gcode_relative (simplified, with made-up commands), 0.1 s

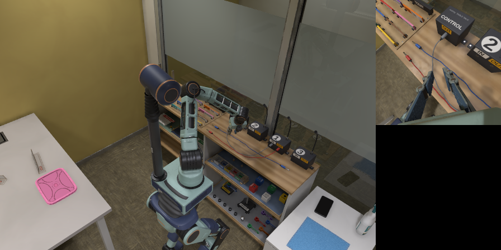R 530 112 92, 28 38 -88, 82 -57 1, 30. Base. Camera -691 -746 1351, 53 56 -63, 72 -69 -1

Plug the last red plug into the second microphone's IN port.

G91 G1 X-5.5 Y21.7 Z-0.6 A0.1 B-0.1 C4.1 S30.2
